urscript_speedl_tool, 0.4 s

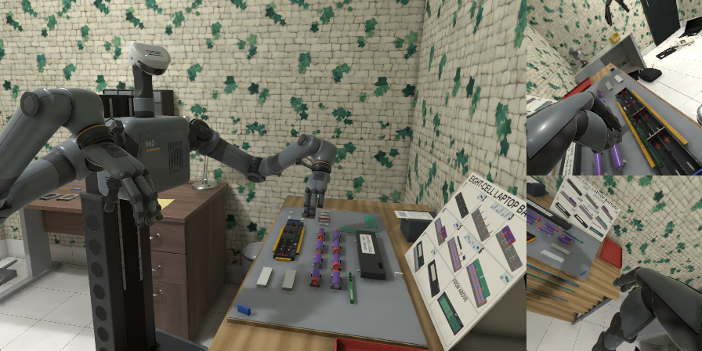R -254 224 661, 0 100 -1, 89 0 -45, 96, tips 17 -13 122, 29 106 123, 6 107 125, -18 107 121. L 157 370 1101, -7 99 -7, 24 9 97, 0, tips 17 -41 123, 24 -54 125, 6 -53 124, -13 -42 60. Base. Camera 461, 0 22 98, 100 -2 0

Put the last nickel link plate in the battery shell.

speedl(in_tool([0.000, 0.000, 0.000, 0.00, 0.00, 0.00]), a=5) # right
rq_move(0) # right
set_thumb([0.000, 0.000, 0.000]) # right
set_index([0.000, 0.000, 0.000]) # right
set_middle([0.000, 0.000, 0.000]) # right
set_ring([0.000, 0.000, 0.000]) # right
speedl(in_tool([0.085, -0.208, 0.048, 0.00, 0.11, -0.01]), a=5) # left
rq_move(255) # left
set_thumb([0.001, -0.011, -0.006]) # left
set_index([0.000, 0.005, -0.003]) # left
set_middle([0.000, 0.005, -0.002]) # left
set_ring([0.000, 0.000, -0.003]) # left
set_base([0.000, 0.000, 0.000])
